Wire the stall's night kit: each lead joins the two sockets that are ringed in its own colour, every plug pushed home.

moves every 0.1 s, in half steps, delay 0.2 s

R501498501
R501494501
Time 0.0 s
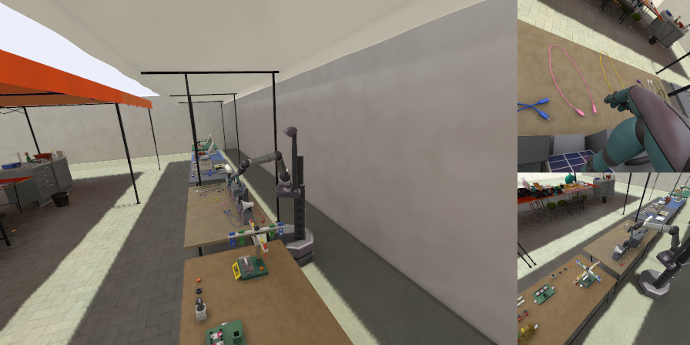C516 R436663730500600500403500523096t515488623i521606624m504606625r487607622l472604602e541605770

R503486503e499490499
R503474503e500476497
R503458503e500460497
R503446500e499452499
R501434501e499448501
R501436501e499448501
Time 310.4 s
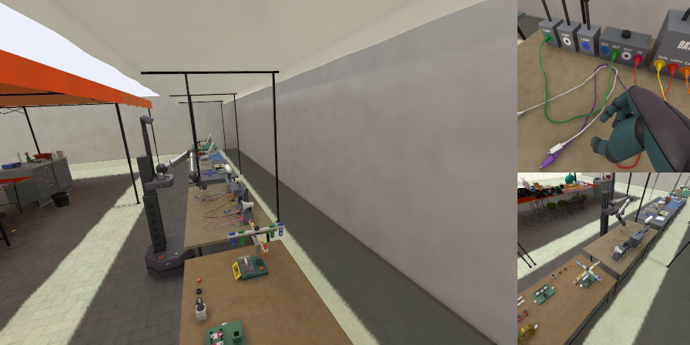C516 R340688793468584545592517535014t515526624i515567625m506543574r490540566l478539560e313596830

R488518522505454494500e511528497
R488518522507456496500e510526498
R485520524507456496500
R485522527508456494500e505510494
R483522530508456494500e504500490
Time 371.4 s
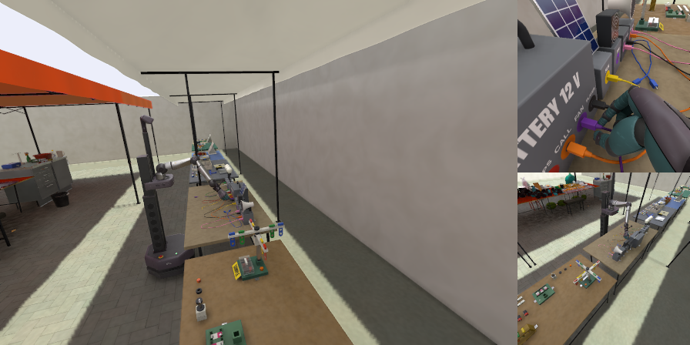C516 R416707757558579520533500406003t515534624i516560625m506544570r490541562l478539556e322615819

Ri499500500r500500502
R499500499i500499500m500500501r500500502l501500502
R504498498501502499500l500500502
R511496500500504497500
R513494501500506497500r500499501
R510496501500506497500
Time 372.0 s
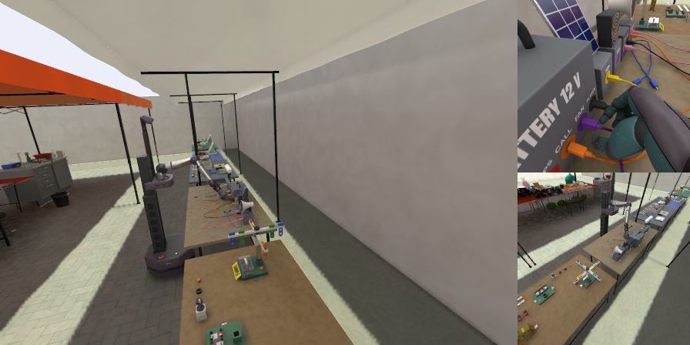C516 R417707757558579520533500405009t515530624i515564625m506544574r490541565l479539559e322615818

R506496500501504499500
hold
R499498499
hold
hold
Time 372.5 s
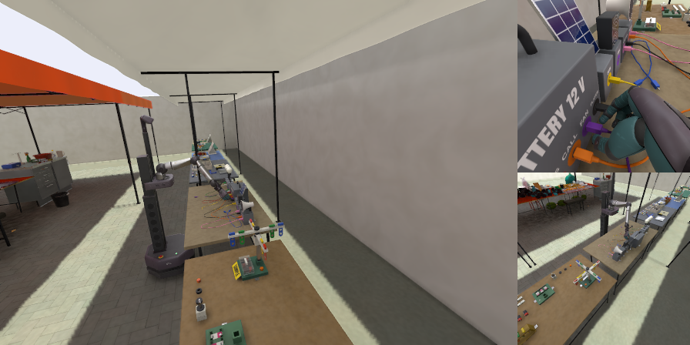C516 R419707757560578519530500404009t515530624i515564625m506544574r490540566l478539560e323615817

Rt500504500i500496500
hold
Rt500504500i500495500
Rt500499500i500495500
Ri501495500
Ri501495500
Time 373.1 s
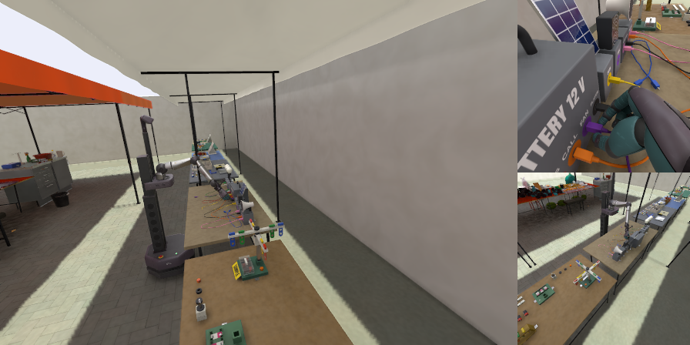C516 R419707757560578519530500404004t515533624i516560625m506544574r490540566l478539560e323615817

Rt501511497i502490496m500500499r500500499l501500499
Rt502523492i503480490m500500497r500500497l501500497
Rt503532487i505472485
Rt503530487m500500497r500500497l501500497
R500498500m500500497r500500497l501500497
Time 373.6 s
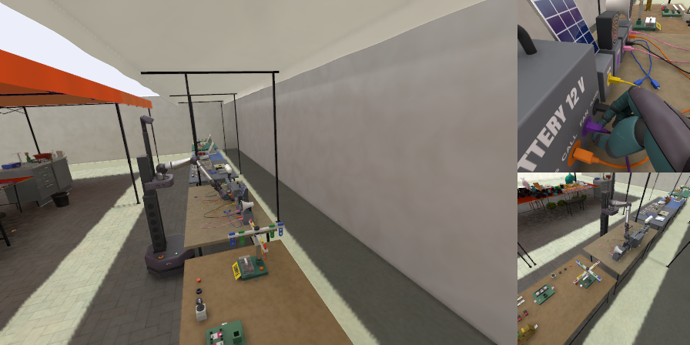C516 R419707757560578519529500404001t515534624i516556625m506544573r490540564l479539558e323615817

R501498501m500500497
R503496503i505472485m500500497r500500497l500500498
R504496504t504528488m500500497r500500497l500500498
R507496504
Rm500500497r500501498l500501498
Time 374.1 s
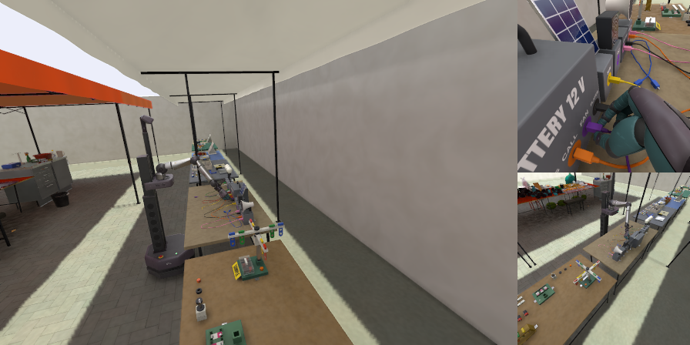C516 R419707757560578518529500404000t514535624i516556625m506544568r490540560l479539554e323615817

R509498505
R510496507
Rm500501498r499501499l500501499
R509496508
hold
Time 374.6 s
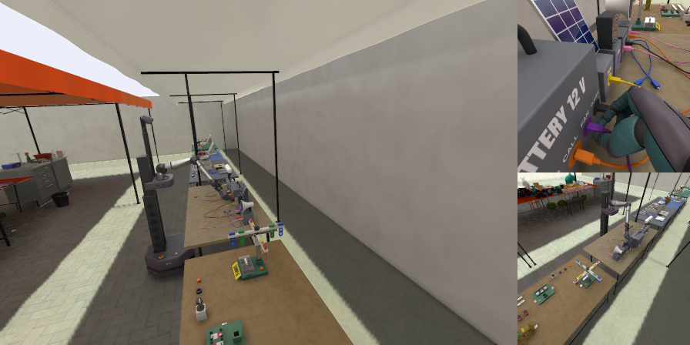C516 R420707757560578518529500404000t513535624i516556625m506544565r491540557l479540552e323615816

Rt507528488m500500499r500502499l500501499
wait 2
R502496504
R494498500
R494498500
Rt507528487i506473486
hold
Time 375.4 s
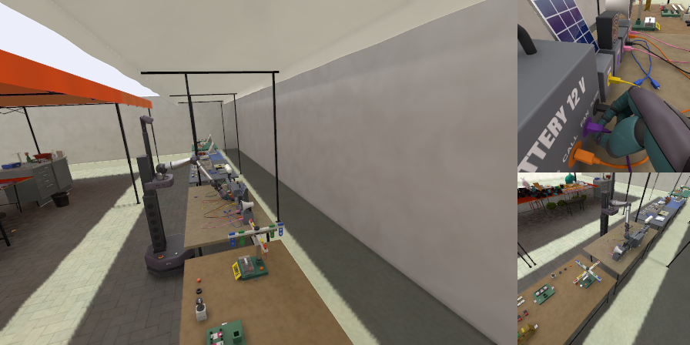C516 R419707757560578518529500404001t514535624i516556625m506545563r490543556l478542551e323615816

hold
Rt503515495i503486494
Rt499500500i500499500
Rt500498500i500502500
Rt500496500i499504500
Rt500492500i499509500m500500502r500499502l500499501
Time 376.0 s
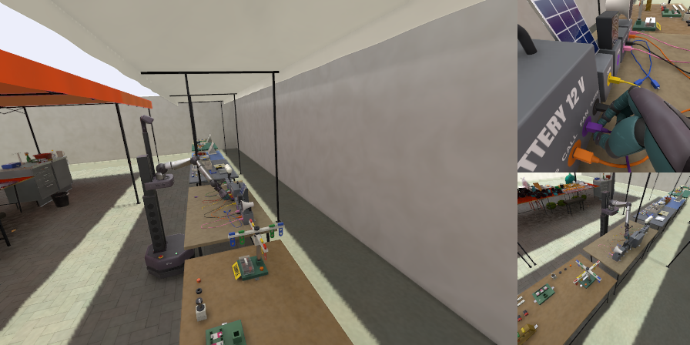C516 R419707757560578519529500404002t515534624i517557625m506545563r490543556l478542551e323615817

Rt501492500i499510500m500501504r500497503l501498505
Rt500495500i499507500m500499504r500498506l500499504
Rm500498507l501498504
R493492499r500500503l500499504
R486480495t500501500m500501504r500500502l501499504
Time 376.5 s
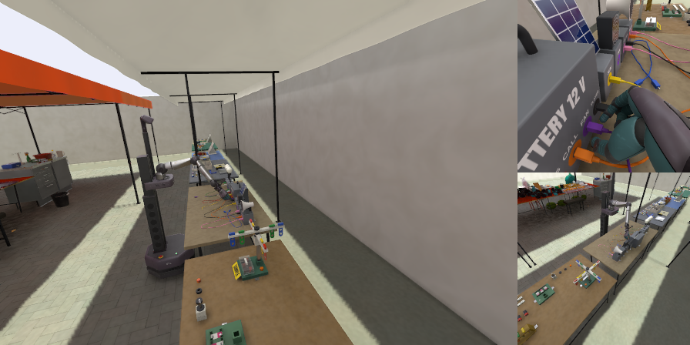C516 R419707757560578519530500404016t515525624i515568625m507545566r490540559l478540554e323615817

R474466492m500500502r500500502
R459454489m500500502r500500502
R437450485499500501500r500500502l500500501
R414454477m500500502r500500502
R397462472499500504500
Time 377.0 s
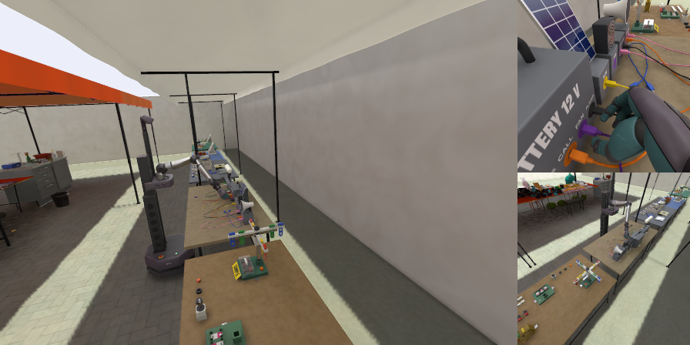C516 R416702756560578519530500404015t515526624i515568625m507543572r490540564l479539559e321611820

R387470468500500506500e480472533
R383474467499500507500e481474529
R382476465e482478525
R380478467497500506500
R382478465
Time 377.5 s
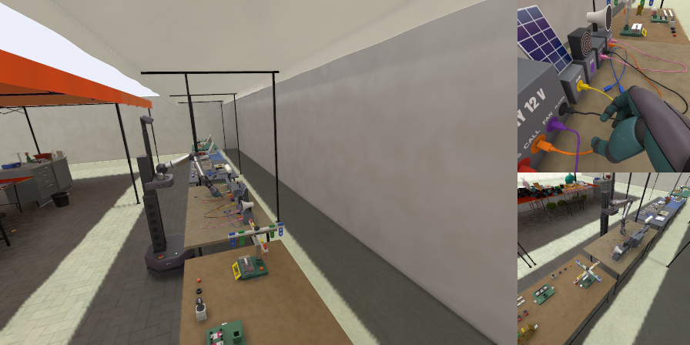C516 R395694750558580518529500404015t515526624i515568625m507543574r490540566l479539559e317605828

R389478469499500504500
R400480472499500504500
R417486477500500506500
R434490482
R456492486500500503500
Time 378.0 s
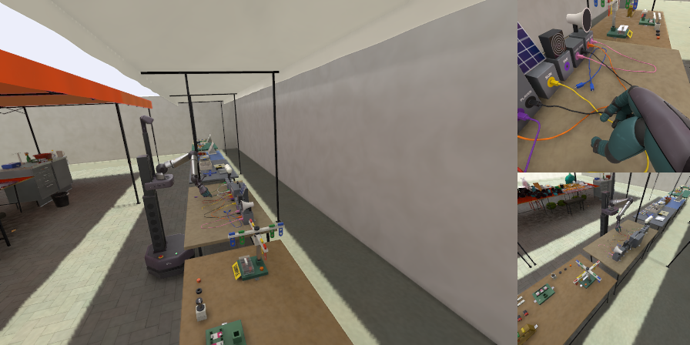C516 R371690743555582516529499404015t515526624i515568625m507543574r490540566l479539559e314603832

hold
hold
hold
R497500500
hold
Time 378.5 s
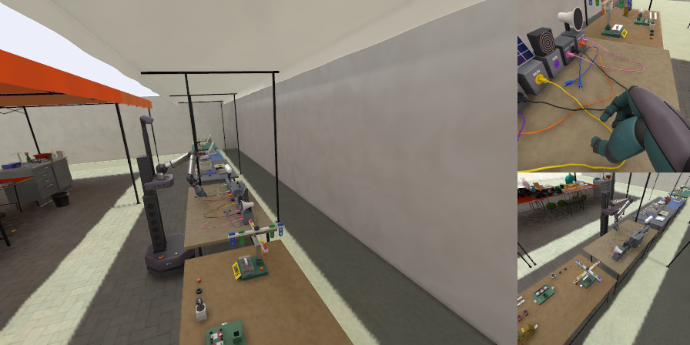C516 R362688740554583516529500404015t515526624i515568625m507543574r490540566l479539560e314601832

B501499500
B503494500
B507485500
B511473500
B516462500
B520453500
B523447500
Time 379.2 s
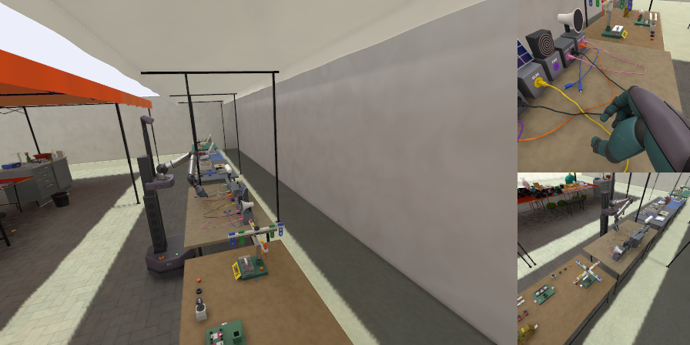C516 R366688736554583516529500404015t515526624i515568625m507543574r490540566l479539560e318602827

B525442501
B526440501
B526440500
B525442500
B523445500
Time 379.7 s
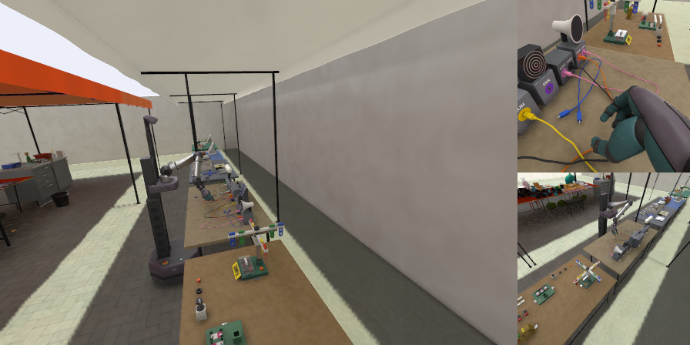C516 R387689713554583516529500404015t515526624i515568625m507543574r490540566l479539559e338602804

B521451500
B518459500
B513469500
B508480500
B504491500
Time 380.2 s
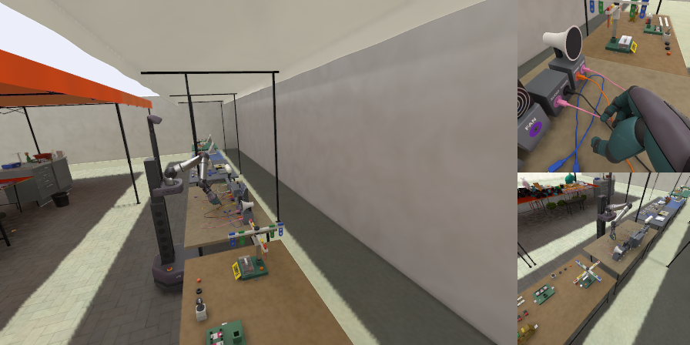C516 R407689689553583517529500404015t515526624i515568625m507543574r490540566l479539560e358601781

hold
hold
hold
hold
R500502500500494500500
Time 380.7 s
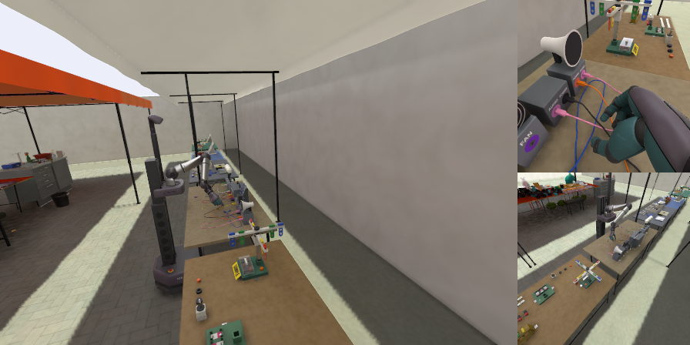C516 R410688685554583517529500404015t515526624i515568625m507543574r490540566l479539560e362601777

R500504503500488500500
R500506506501480499500
R499510507501474499500
R499514510500464497500
R502516513500458497500
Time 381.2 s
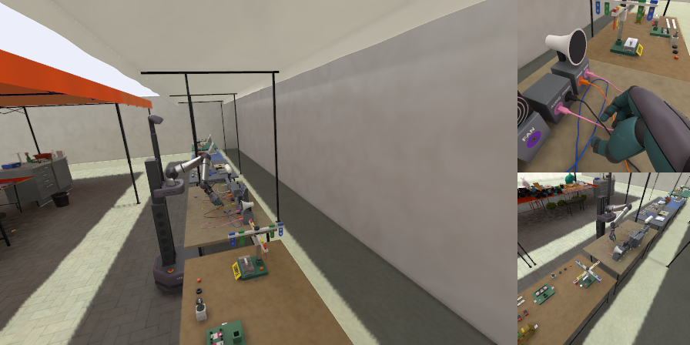C516 R410689686553583520535500406015t515526624i515568625m507543574r490540566l479539559e363603776

R503518514503454497500
R503518514503454497500
R503518514503454497500
R503518514503454497500
R505518515503452497500
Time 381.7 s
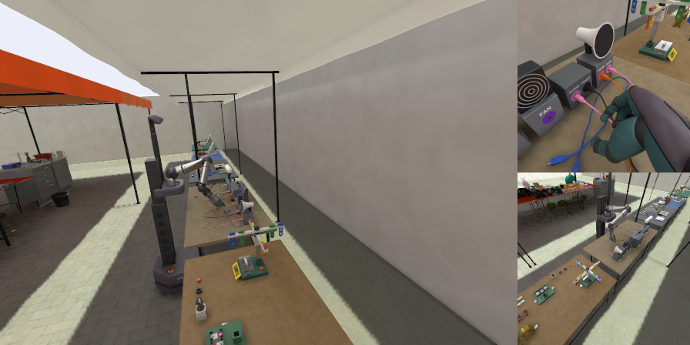C516 R411693689546582535561500421015t515526624i515568625m507543574r490540566l479539559e368610768

R505518515503452497500e518536451
R505518515501454499500e516538451
R505518515501456499500e513538457
R503520517503460500500
R502522516503466500500
